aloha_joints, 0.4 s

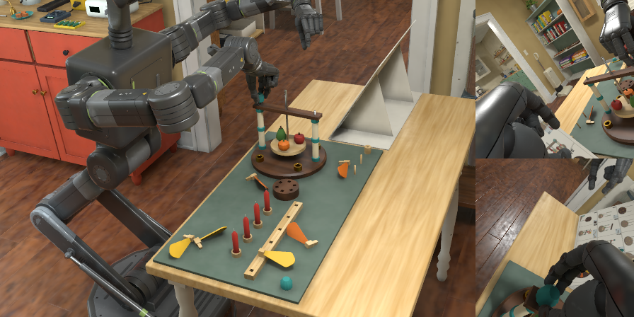R joints 108 9 -86 99 100 -53 6, 370 166 206, -3 7 -100, 7 100 7, 19, tips 15 29 124, 24 65 125, 6 62 125, -10 44 56, -22 42 51. L joints 118 98 -95 89 148 -73 -60, 402 452 260, 25 -46 -85, -55 66 -51, 15, tips 15 -26 124, 16 -68 125, 6 -44 74, -10 -40 66, -21 -39 60. Torso joints 212. Base. Camera 1084 -1247 955, -42 74 -52, 89 45 -8
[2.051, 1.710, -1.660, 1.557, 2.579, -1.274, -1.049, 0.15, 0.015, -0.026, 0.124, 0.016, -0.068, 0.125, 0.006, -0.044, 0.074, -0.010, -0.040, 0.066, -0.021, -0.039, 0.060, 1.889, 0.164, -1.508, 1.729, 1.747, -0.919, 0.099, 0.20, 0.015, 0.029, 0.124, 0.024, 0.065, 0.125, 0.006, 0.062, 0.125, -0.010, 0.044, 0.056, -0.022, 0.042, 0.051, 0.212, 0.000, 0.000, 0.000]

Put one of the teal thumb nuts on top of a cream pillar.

[2.051, 1.709, -1.660, 1.556, 2.579, -1.274, -1.050, 0.15, 0.015, -0.026, 0.124, 0.015, -0.068, 0.125, 0.006, -0.044, 0.074, -0.010, -0.040, 0.066, -0.021, -0.039, 0.059, 1.880, 0.165, -1.515, 1.733, 1.736, -0.912, 0.101, 0.22, 0.016, 0.027, 0.124, 0.024, 0.066, 0.125, 0.006, 0.063, 0.125, -0.010, 0.043, 0.056, -0.021, 0.042, 0.051, 0.212, 0.000, 0.000, 0.000]
